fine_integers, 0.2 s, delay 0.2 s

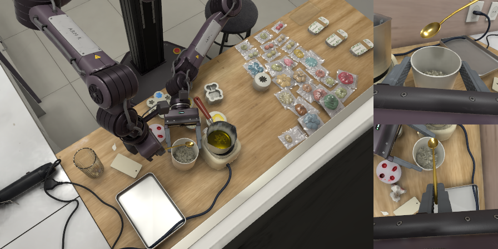R 610 -389 196, 22 31 -93, 98 -6 21, 6. L 613 -300 79, 84 -51 -18, -51 -86 0, 83. Camera 854 -518 937, -32 29 -90, 60 80 4
61037,-38878,19583,-21666,-21004,-5795,595,61264,-30031,7909,21007,-5835,17569,8350

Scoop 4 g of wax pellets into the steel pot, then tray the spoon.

61345,-37440,14867,-22781,-23174,-1388,41,61227,-29888,7995,20988,-5821,17586,8081
